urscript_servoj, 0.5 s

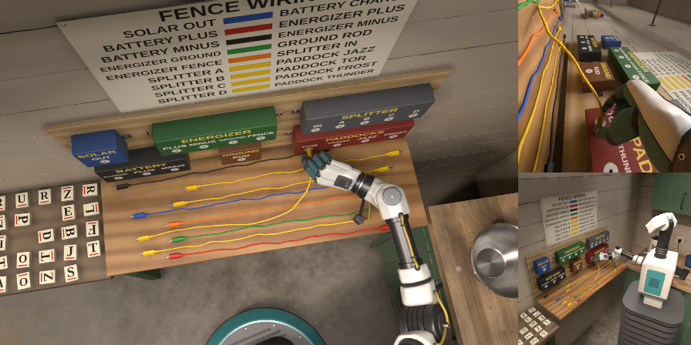R joints 15 45 82 122 -47 -125, 586 -356 103, 89 15 -42, 9 86 50, 14, tips 15 27 124, 15 67 126, 6 44 73, -10 40 66, -22 40 59. Torso joints 428. Base. Camera 288 -89 1293, 25 -10 -96, -37 -93 0
servoj([0.2659, 0.7771, 1.4260, 2.1209, -0.8140, -2.1752])
rq_move(218)
set_thumb([0.015, 0.027, 0.124])
set_index([0.015, 0.067, 0.126])
set_middle([0.006, 0.044, 0.073])
set_ring([-0.010, 0.040, 0.066])
set_little([-0.022, 0.040, 0.059])
set_torso([0.428])
set_base([0.000, 0.000, 0.0000])

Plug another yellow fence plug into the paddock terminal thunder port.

servoj([0.0681, 0.9463, 1.6504, 2.1755, -0.5576, -2.0822])
rq_move(211)
set_thumb([0.015, 0.025, 0.124])
set_index([0.015, 0.069, 0.126])
set_middle([0.006, 0.044, 0.074])
set_little([-0.021, 0.039, 0.060])
set_base([0.000, 0.000, 0.0001])
